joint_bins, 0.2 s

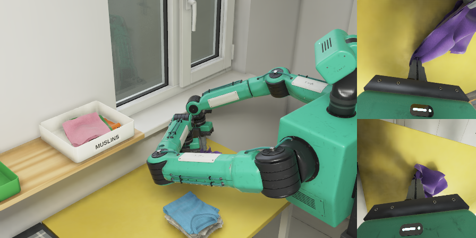R joints 85 9 -116 49 108 -79 -76, 709 -114 822, -20 -8 -98, -89 -40 22, 2. L joints 69 15 -83 69 78 -87 13, 645 36 823, -14 -4 -99, -65 -75 12, 2. Torso joints 651. Base. Camera -458 1077 1907, 65 -58 -49, -67 -75 0

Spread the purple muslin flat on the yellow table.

122 120 129 109 129 122 122 0 126 125 129 117 129 129 126 9 128 128 128 128
